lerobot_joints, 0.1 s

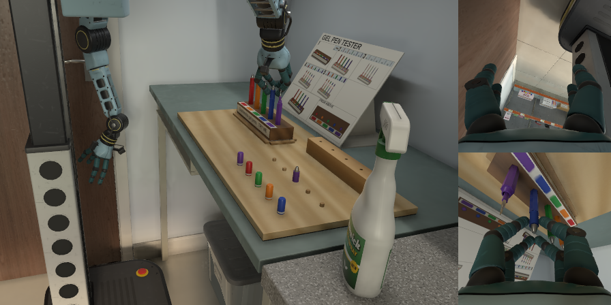R joints 91 55 -114 107 81 -43 -86, 500 -168 1059, 27 33 -91, -77 64 0, 13, tips 19 -16 131, 19 14 131, -19 7 131, -19 -7 131. L joints -12 21 -51 44 -147 48 -46, -20 283 643, -51 8 -86, 27 -93 -25, 112, tips 19 66 131, 19 -66 131, -19 -66 131, -19 66 131. Torso joints 899. Base. Camera 15 -1149 1323, 32 86 -40, 94 -32 5
{"right_j1.pos": 90.7, "right_j2.pos": 55.0, "right_j3.pos": -114.0, "right_j4.pos": 106.8, "right_j5.pos": 81.5, "right_j6.pos": -42.5, "right_j7.pos": -85.9, "right_grip.pos": 12, "right_thumb_x.pos": 18.9, "right_thumb_y.pos": -15.5, "right_thumb_z.pos": 130.9, "right_index_x.pos": 18.6, "right_index_y.pos": 14.0, "right_index_z.pos": 130.7, "right_middle_x.pos": -18.6, "right_middle_y.pos": 6.9, "right_middle_z.pos": 131.2, "right_ring_x.pos": -18.6, "right_ring_y.pos": -7.3, "right_ring_z.pos": 131.1, "left_j1.pos": -12.4, "left_j2.pos": 21.4, "left_j3.pos": -50.7, "left_j4.pos": 44.1, "left_j5.pos": -146.9, "left_j6.pos": 48.4, "left_j7.pos": -45.9, "left_grip.pos": 100, "left_thumb_x.pos": 18.6, "left_thumb_y.pos": 66.1, "left_thumb_z.pos": 131.1, "left_index_x.pos": 18.6, "left_index_y.pos": -66.1, "left_index_z.pos": 131.0, "left_middle_x.pos": -18.6, "left_middle_y.pos": -66.1, "left_middle_z.pos": 131.0, "left_ring_x.pos": -18.6, "left_ring_y.pos": 66.1, "left_ring_z.pos": 131.0, "t1.pos": 899.0, "forward.pos": 0.0, "left.pos": 0.0, "turn_left.pos": 0.0}

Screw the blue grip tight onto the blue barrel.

{"right_j1.pos": 90.5, "right_j2.pos": 54.9, "right_j3.pos": -113.9, "right_j4.pos": 110.2, "right_j5.pos": 69.5, "right_j6.pos": -44.9, "right_j7.pos": -62.2, "right_grip.pos": 1, "right_thumb_x.pos": 18.9, "right_thumb_y.pos": -9.5, "right_thumb_z.pos": 128.9, "right_index_x.pos": 18.6, "right_index_y.pos": 4.0, "right_index_z.pos": 127.7, "right_middle_x.pos": -18.6, "right_middle_y.pos": -2.1, "right_middle_z.pos": 127.2, "right_ring_x.pos": -18.6, "right_ring_y.pos": 0.7, "right_ring_z.pos": 127.1, "left_j1.pos": -12.4, "left_j2.pos": 21.4, "left_j3.pos": -50.7, "left_j4.pos": 44.1, "left_j5.pos": -146.9, "left_j6.pos": 48.4, "left_j7.pos": -45.9, "left_grip.pos": 100, "left_thumb_x.pos": 18.6, "left_thumb_y.pos": 66.1, "left_thumb_z.pos": 131.0, "left_index_x.pos": 18.6, "left_index_y.pos": -66.1, "left_index_z.pos": 131.0, "left_middle_x.pos": -18.6, "left_middle_y.pos": -66.1, "left_middle_z.pos": 131.0, "left_ring_x.pos": -18.6, "left_ring_y.pos": 66.1, "left_ring_z.pos": 131.0, "t1.pos": 899.0, "forward.pos": 0.0, "left.pos": 0.1, "turn_left.pos": 0.0}
